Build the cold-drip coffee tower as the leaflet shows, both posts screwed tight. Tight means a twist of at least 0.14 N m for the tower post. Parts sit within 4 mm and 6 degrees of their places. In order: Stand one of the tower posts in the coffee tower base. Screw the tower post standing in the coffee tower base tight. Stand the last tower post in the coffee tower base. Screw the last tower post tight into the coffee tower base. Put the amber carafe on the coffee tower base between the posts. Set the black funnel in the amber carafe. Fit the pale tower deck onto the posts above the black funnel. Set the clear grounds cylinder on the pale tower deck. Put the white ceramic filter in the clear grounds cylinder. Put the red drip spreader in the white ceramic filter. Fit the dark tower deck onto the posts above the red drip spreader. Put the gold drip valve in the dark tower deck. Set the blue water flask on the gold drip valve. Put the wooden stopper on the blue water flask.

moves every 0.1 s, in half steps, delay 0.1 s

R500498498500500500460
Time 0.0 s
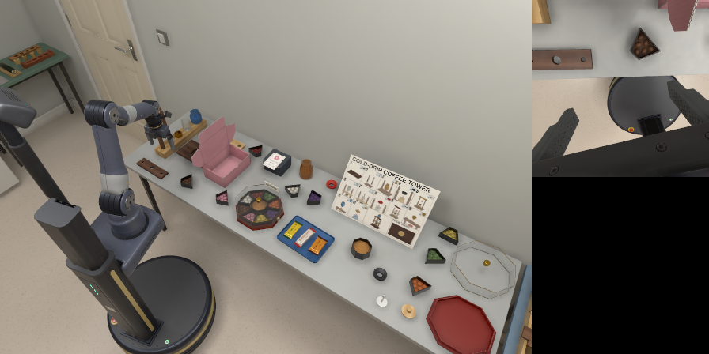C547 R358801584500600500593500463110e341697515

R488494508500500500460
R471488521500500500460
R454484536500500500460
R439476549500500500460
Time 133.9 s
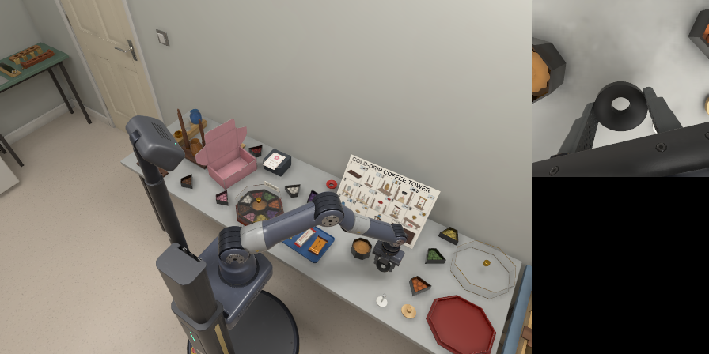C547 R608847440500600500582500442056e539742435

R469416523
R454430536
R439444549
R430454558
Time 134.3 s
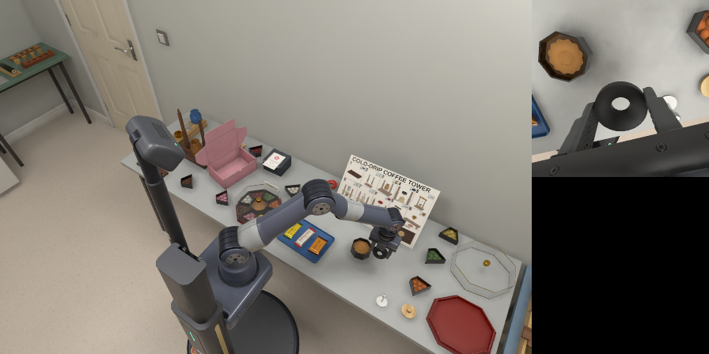C547 R600830446500600500582500442056e530728437

R423458562500502500500
R422460564
R422462564
R422462564
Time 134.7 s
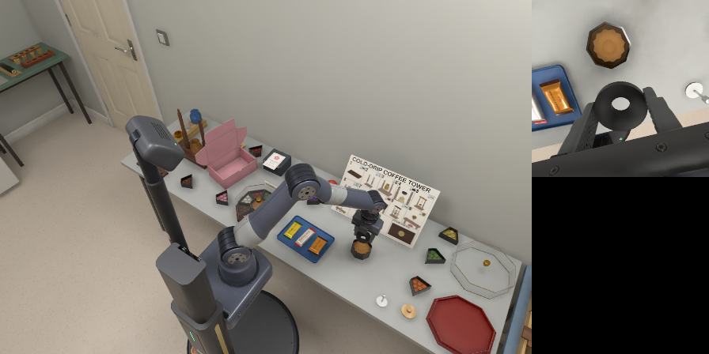C547 R584821460500600500581499442056e518715443

R420462564
R420460564
R423460562
R422460564
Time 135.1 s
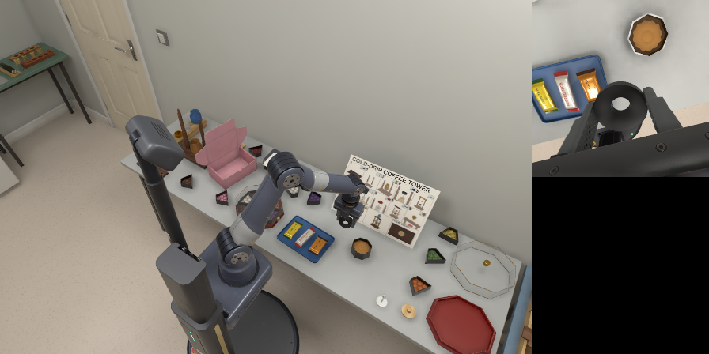C547 R567813474500600499581499442056e504707447

R420462564500502502500
R423462562
R422462564
R422462564502500500500
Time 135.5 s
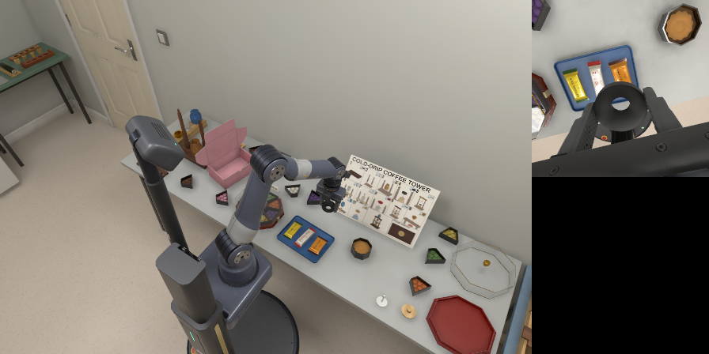C547 R550805488500600499581499441056e492701449

R423462562
R423462560
R423462562
R424460565500502500500
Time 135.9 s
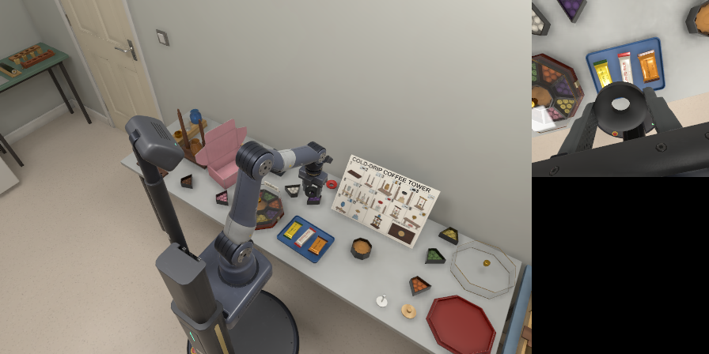C547 R533797502500600499581499441056e481697450

R424460565
R423462562
R425462561
R430464558
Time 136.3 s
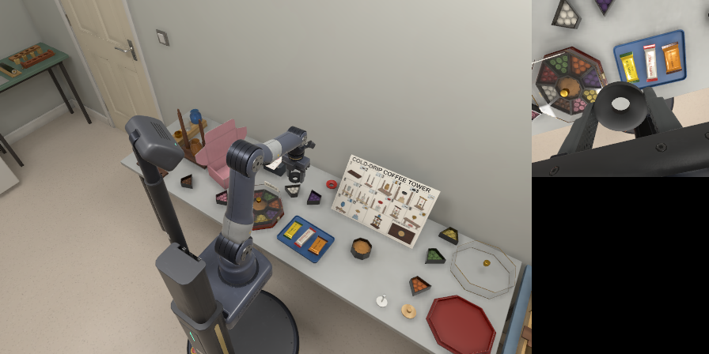C547 R516788516501600499580499440056e474696451

R441470550
R454476538502502502500
R468484526
R481490515
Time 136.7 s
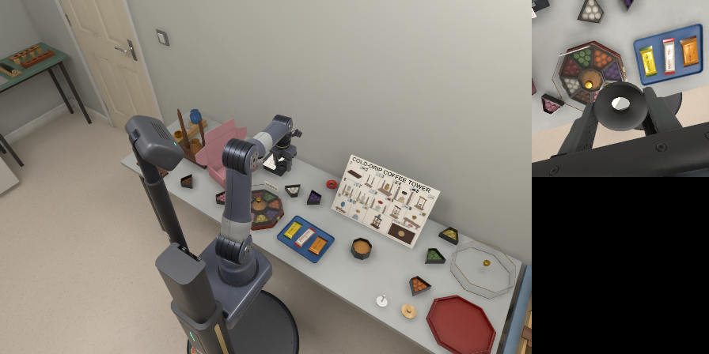C547 R504782526500600499580499439056e470696454

hold
R498498500
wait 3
R502498498
R505500497
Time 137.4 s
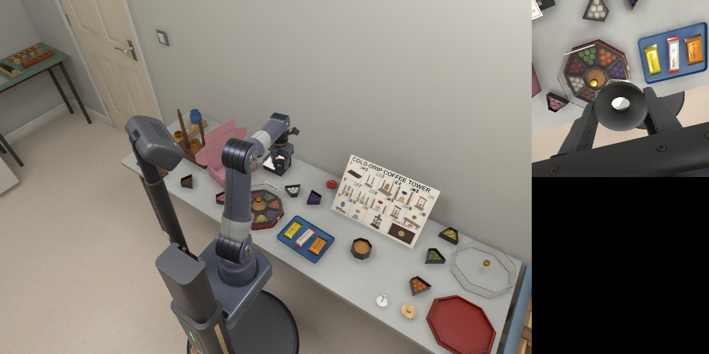C547 R503782527500600500580500439056e469696454

hold
hold
hold
B500502500
B501506500
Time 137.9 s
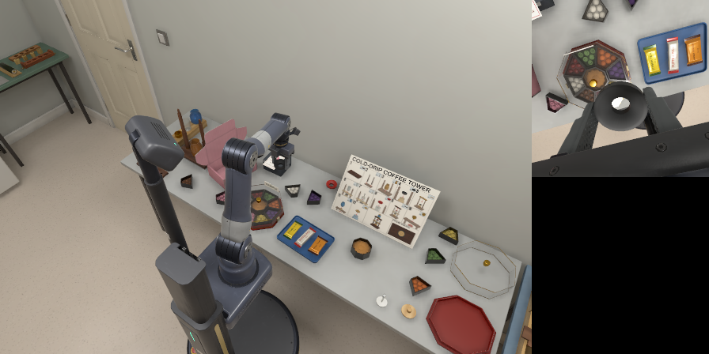C547 R503782527500600500580500439056e469696454

B502513500
B503521500
B503527500
B504534499
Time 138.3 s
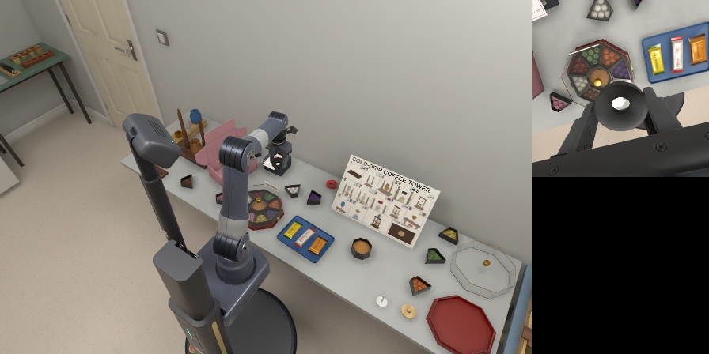C547 R500782530500600500580500439056e466696458

B505540499
B506545500
B507551500
B507555499
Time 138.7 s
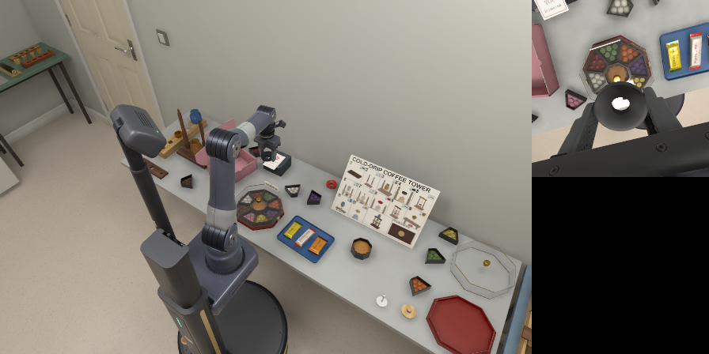C547 R487782542500600500579500439056e453696469

B508559499
B508564499
B509566500
B509569500
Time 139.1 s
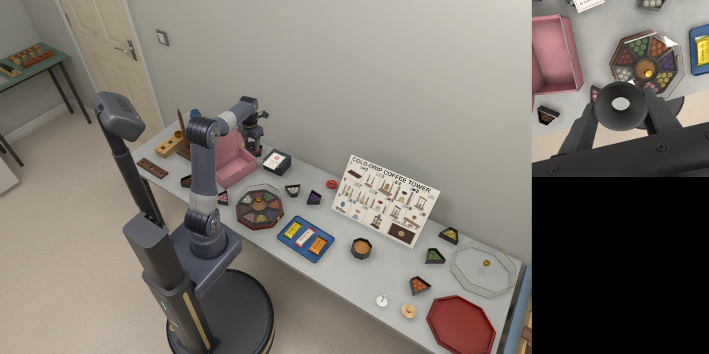C547 R468782559500600500579500439056e434696487

B509572499
B509572499
B509571499
B510572499
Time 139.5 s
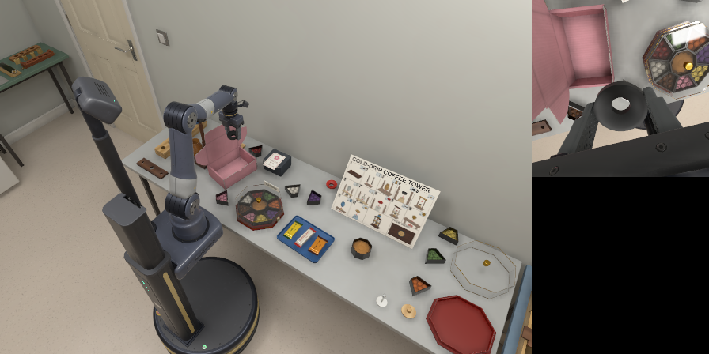C547 R446782580500600500579500439056e412696508

B509570499
B509569500
B508566500
B508564499
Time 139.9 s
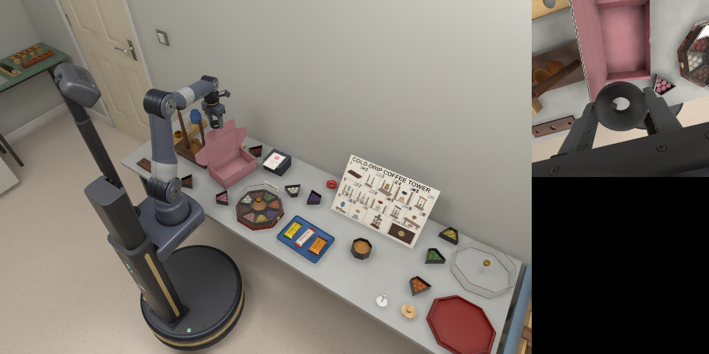C547 R423782601500600500579500439056e389696529

B508560499
B508555499
B507551500
B506546500
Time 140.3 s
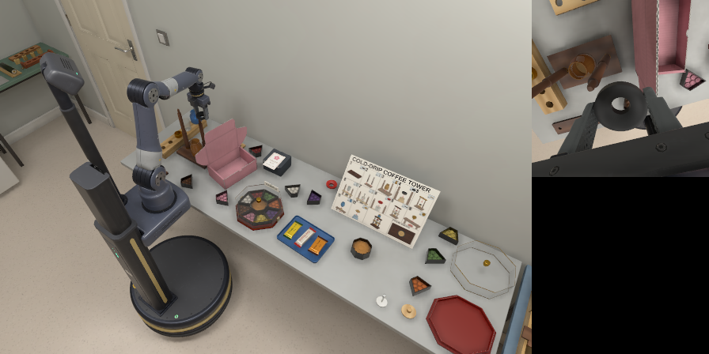C547 R404782620500600500579500439056e370696547

B505540500
B504534499
B503527499
B503521500
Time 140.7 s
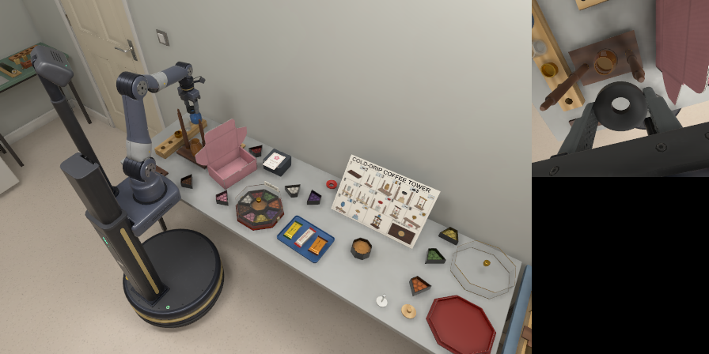C547 R392782632500600500579500439056e357696559

B502513500
B501506500
hold
hold
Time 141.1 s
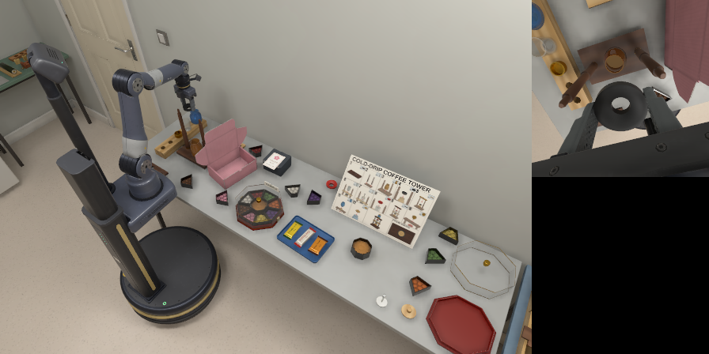C547 R387782636500600500579500439056e353696564

R498524500
R496552501
R495576503
R493588505
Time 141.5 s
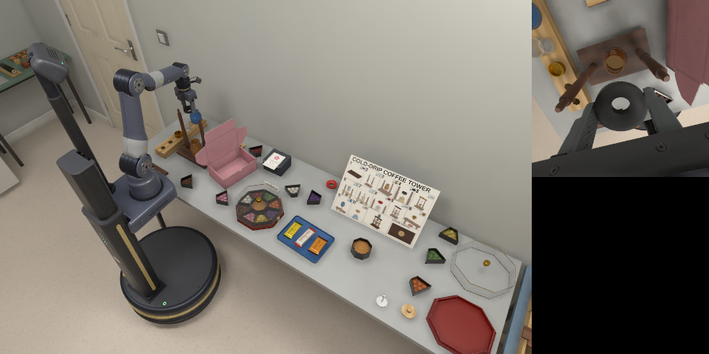C547 R387787636500600500579500439056e353697565

R493598505
R493598505
R493596505
R493596505500498500500
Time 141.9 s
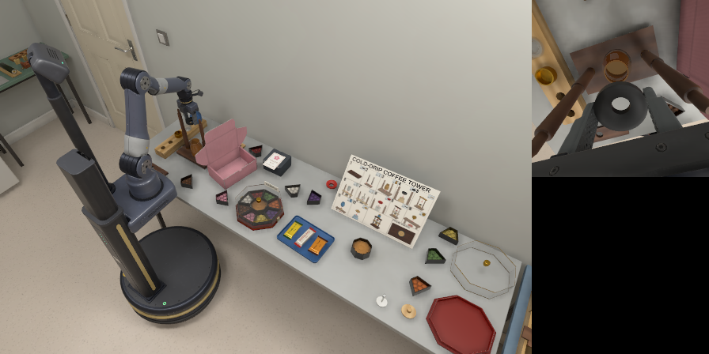C547 R385808638500600499579500439056e357701574

R495582503
R496568501
R498548500
R500532498
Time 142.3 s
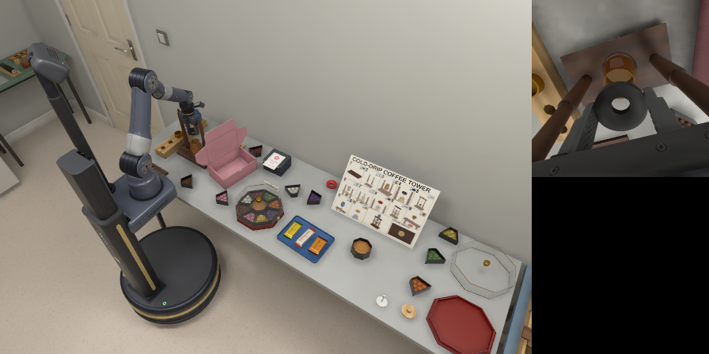C547 R384826639500600499579500439056e360707585

R501516496
hold
hold
hold
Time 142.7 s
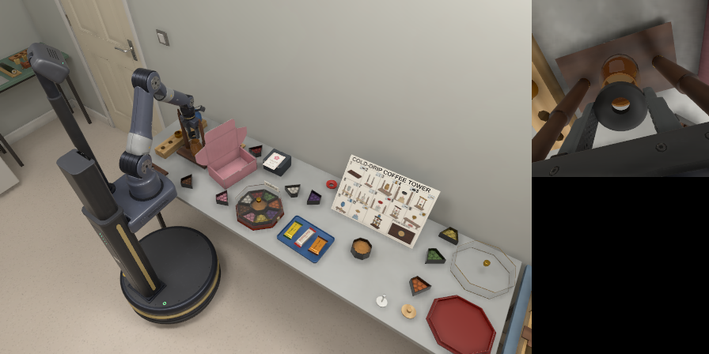C547 R384831639500600499579500439056e362709587

hold
R500516500
R500532500
R498538500
R498532500
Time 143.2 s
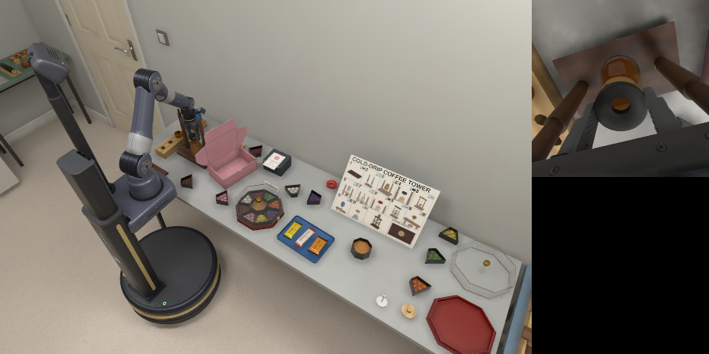C547 R384836639500600499579500439056e362711589

R500526498
R500518498502500500500
R500514498
R500514498
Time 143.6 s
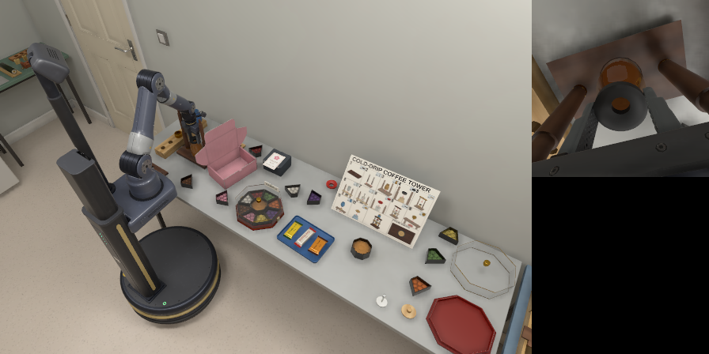C547 R384841639500600500579500439056e364714593

hold
R500506498
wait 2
R500506498500500500516
hold
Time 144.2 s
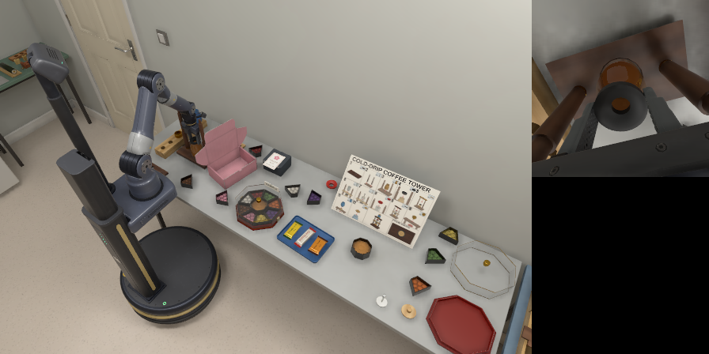C547 R384842639500600500579500439056e364714593

hold
hold
hold
hold
R500484498
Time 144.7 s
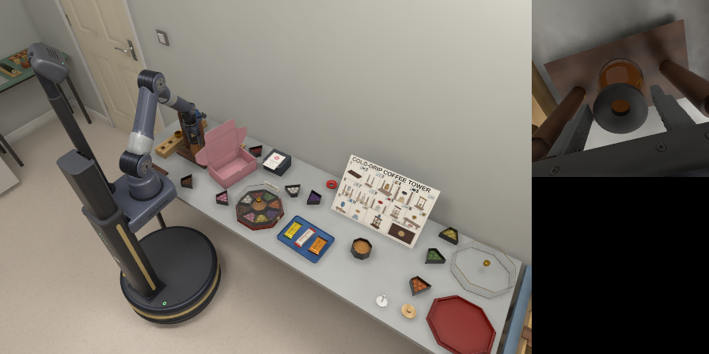C547 R384843639500600500579500439072e364715594

R500456498
R500428498
R500408498
R502398500500502500500
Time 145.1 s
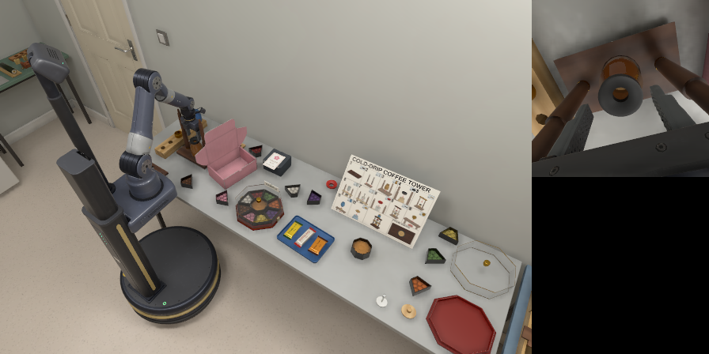C547 R384832639500600500579500439072e362710589

R504396503500506500500
R509412514500514500500
R518434532500528500500
R530456553500544500500
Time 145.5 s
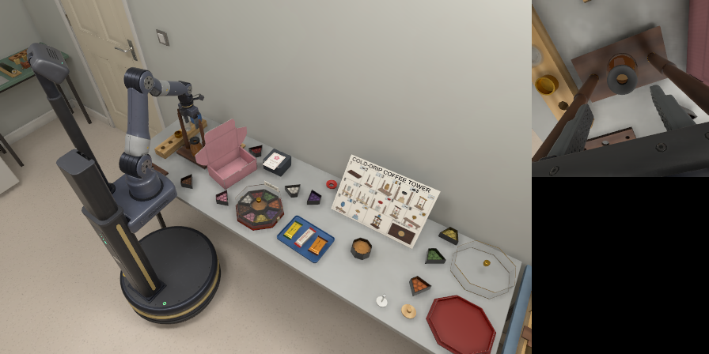C547 R385812641500600500574500433072e358703578

R540478569498558500500
R548494577500566500500
R556500578500572500500
R565502566502576500500
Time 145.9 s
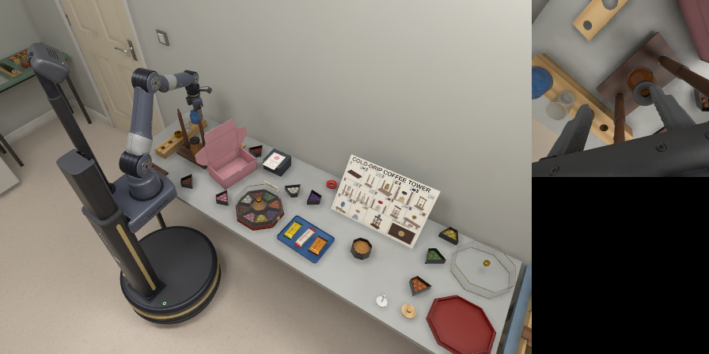C547 R394807657500600500538500408072e362709586

R574504547502574500500
R586502531502576498500
R595502516500574498500
R590502507500568500500
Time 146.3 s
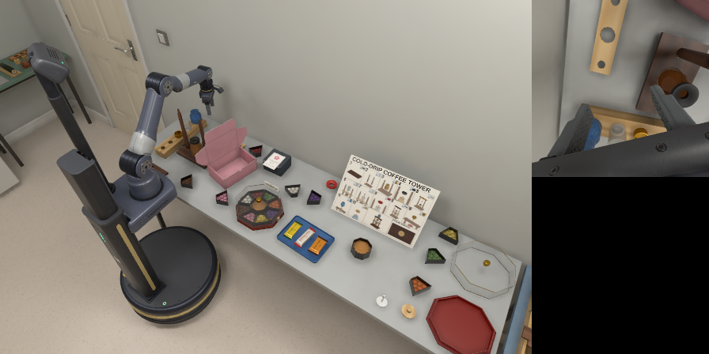C547 R411808667500600500483500402072e371720596

R581502502502560500500
R565500500502548498500
R545500501500532498500
R524500501500520500500
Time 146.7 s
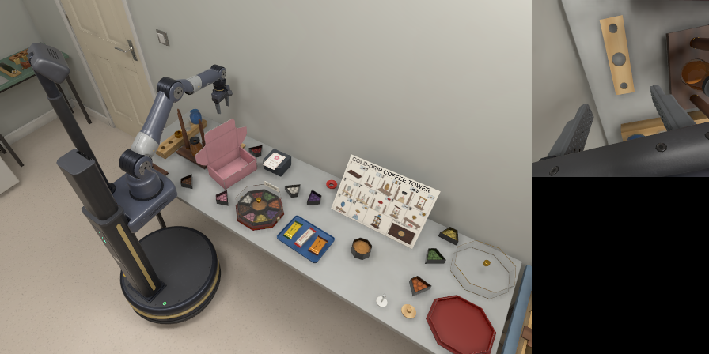C547 R427809668500600500445500416072e381728599

R511498498
R503498496
hold
hold
hold
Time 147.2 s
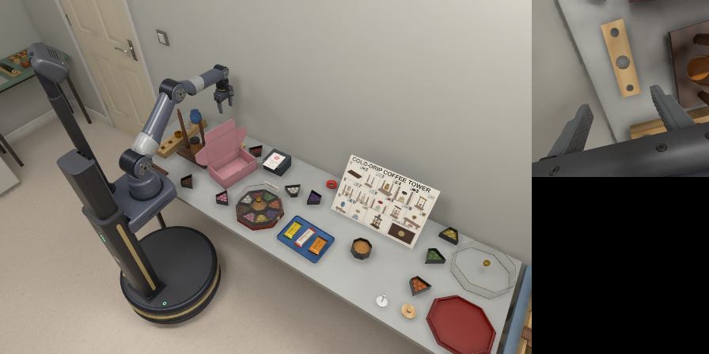C547 R430809668500600500440500420072e383731600

hold
R496498499
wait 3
R500496498
R500488498e500490500
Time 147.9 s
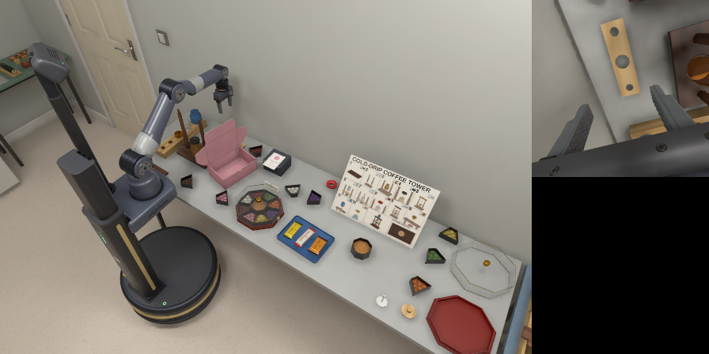C547 R429809668500600500440500420072e382731600

R500472498e500474500
R500458498e500460500
R498450498e498454500
R498448498e498454500
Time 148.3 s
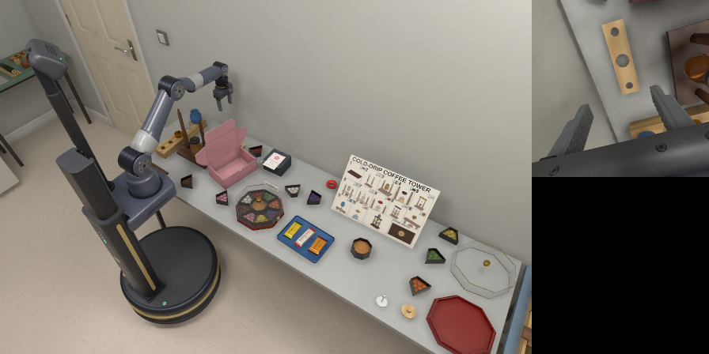C547 R429803668500600500440500420072e382726600

R498452498e500456500
R500466498e500462502
R500484498
hold
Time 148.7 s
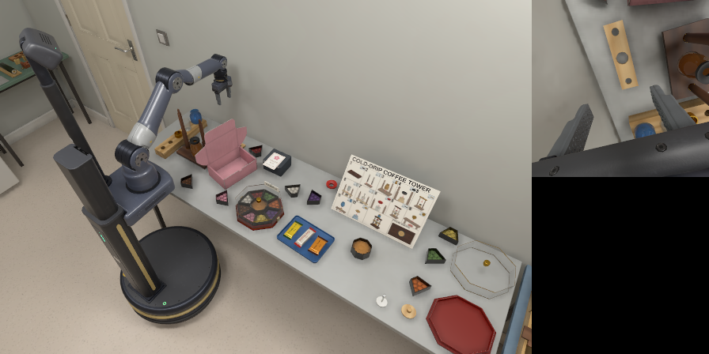C547 R429794668500600500440500420072e382716600

hold
hold
hold
R500522498500500498506
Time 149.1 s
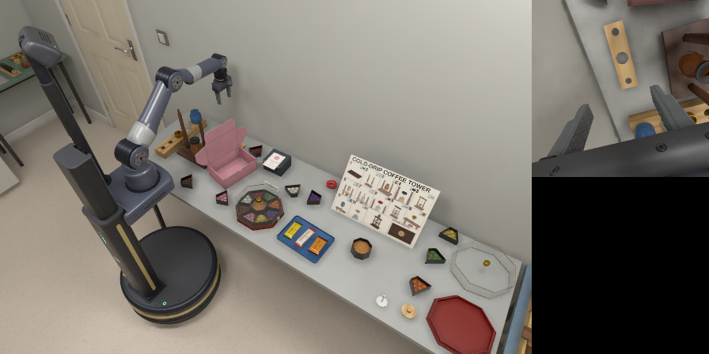C547 R429794668500600500440500420072e382716600

R500548498
R498572498
R500582498
R500592498
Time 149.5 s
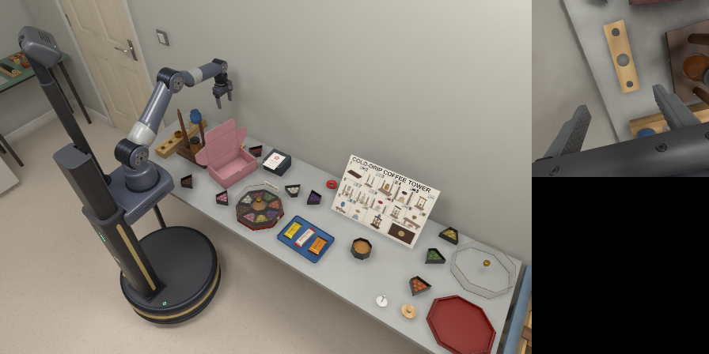C547 R429803668501600500440500420078e383718601

R500596498
R498592498
R498590498
R500576498
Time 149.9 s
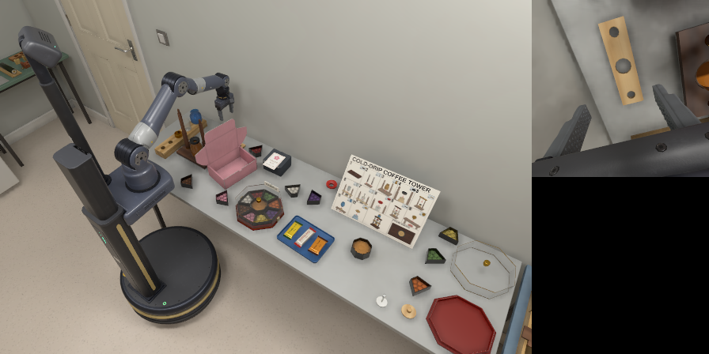C547 R429824668500600500440500420078e386727605

R500560498
R500544498
R500526498
R500512498
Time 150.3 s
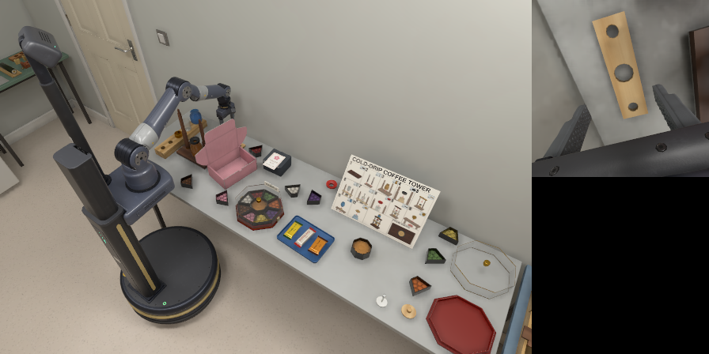C547 R429838668501600500440500420078e388735608

hold
hold
hold
R501518494
R504542491
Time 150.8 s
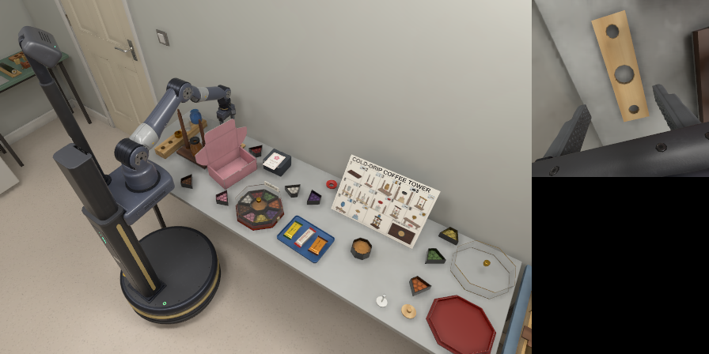C547 R429840668501600500440500420078e388736608

R505562487500502500500
R507568487
R505576485500502500500
R505572487500502500500
